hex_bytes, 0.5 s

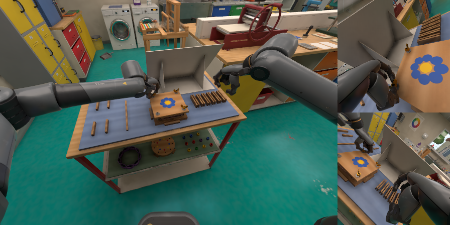R 235 333 446, 0 100 1, -40 -1 92, 17, tips 17 23 108, 26 70 109, 6 44 74, -13 40 66. L -88 441 541, -5 100 5, -43 3 -90, 2, tips 17 -33 108, 25 -57 107, 6 -45 63, -14 -42 56. Base. Head 0 47. Camera 522, 0 73 68, 100 0 0

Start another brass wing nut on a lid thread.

800800800800800800D128008008008008008008008008008008008008127F980A849823C8CFFF800800800800800800800800800800800800800800800800800
